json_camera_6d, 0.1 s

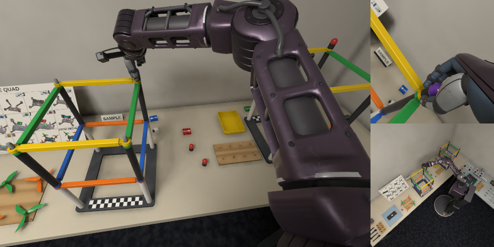R -159 -152 580, 3 63 78, -39 -71 59, 13, tips 13 25 104, 20 48 105, 6 53 105, -8 36 47, -18 35 43. Base. Head -23 47. Camera 1481, 0 -68 -73
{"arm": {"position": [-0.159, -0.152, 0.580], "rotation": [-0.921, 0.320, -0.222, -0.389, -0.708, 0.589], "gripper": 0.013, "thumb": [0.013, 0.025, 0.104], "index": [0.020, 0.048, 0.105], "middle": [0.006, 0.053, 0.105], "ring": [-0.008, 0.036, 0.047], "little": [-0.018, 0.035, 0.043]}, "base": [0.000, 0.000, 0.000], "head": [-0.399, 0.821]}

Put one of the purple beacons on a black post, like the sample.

{"arm": {"position": [-0.159, -0.152, 0.583], "rotation": [-0.921, 0.321, -0.221, -0.389, -0.705, 0.593], "gripper": 0.019, "thumb": [0.012, 0.021, 0.104], "index": [0.020, 0.052, 0.105], "middle": [0.006, 0.057, 0.105], "ring": [-0.009, 0.035, 0.047], "little": [-0.018, 0.034, 0.043]}, "base": [0.000, 0.000, 0.000], "head": [-0.399, 0.823]}
